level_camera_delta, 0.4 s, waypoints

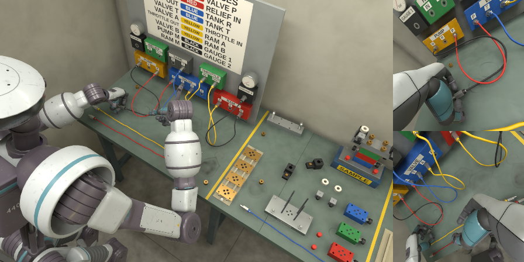R -169 1099 894, -83 41 39, 49 86 14, 15, tips 21 33 153, 23 83 155, 9 54 93. L -384 1264 1084, 2 100 3, -38 4 -92, 15, tips 24 -33 133, 26 -83 135, 9 -54 93. Base. Camera 2067, 1 80 59, 100 -2 0

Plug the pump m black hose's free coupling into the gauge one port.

R500500500500500500499t500500500i500500500m500500499 L500507500t500500500i500500500m500500501 B500500500
